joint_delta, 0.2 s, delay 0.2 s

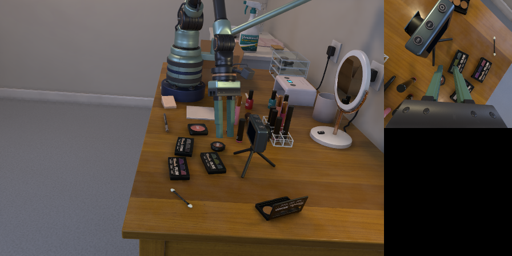R joints -14 27 115 16 161, 458 113 74, 37 9 -93, 52 -84 12, 26. Camera 1216 -15 467, -89 5 -45, 1 100 8

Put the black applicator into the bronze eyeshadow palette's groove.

R588561371569411500
